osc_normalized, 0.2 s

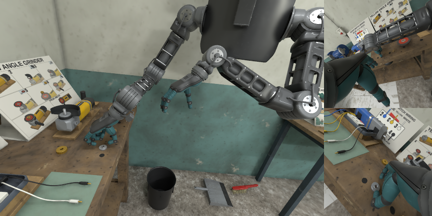R 544 -367 14, 0 0 -100, 64 -77 0, 25, tips 16 19 107, 16 75 108, 6 43 74, -10 40 66. L 364 -141 183, 0 0 -100, -68 74 0, 96, tips 15 12 123, 21 -106 124, 4 -106 125, -13 -107 122. Base. Camera 891 15 427, -83 -35 -43, -43 90 10

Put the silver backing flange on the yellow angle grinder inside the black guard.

[0.008, 0.005, -0.066, 0.000, 0.000, 0.000, 0.47, 0.000, 0.000, 0.000, 0.000, 0.000, 0.000, 0.000, 0.000, 0.000, 0.000, 0.000, 0.000, 0.000, 0.000, 0.000, 0.000, 0.000, 0.000, -1.00, 0.000, 0.000, 0.000, 0.000, 0.000, 0.000, 0.000, 0.000, 0.000, 0.000, 0.000, 0.000, 0.000, 0.000, 0.000]
